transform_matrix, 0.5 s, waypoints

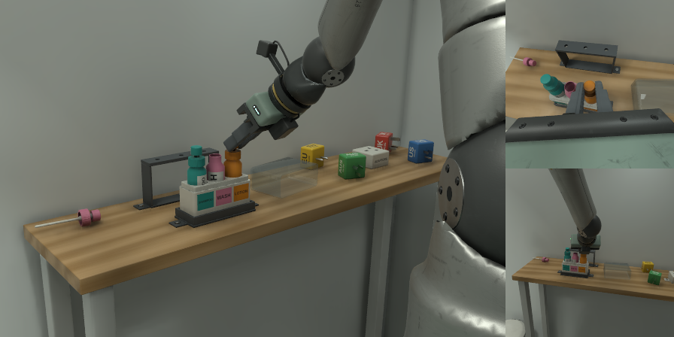R 606 -179 126, 72 21 -66, 26 -97 -3, 17. Camera -118 373 343, 75 -61 -28, -63 -78 1
matrix: 0.639 0.261 0.724 0.606 0.152 -0.965 0.213 -0.179 0.754 -0.027 -0.656 0.126; gripper: 0.017

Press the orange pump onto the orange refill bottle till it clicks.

matrix: 0.657 0.260 0.708 0.607 0.152 -0.965 0.214 -0.179 0.738 -0.033 -0.674 0.134; gripper: 0.009
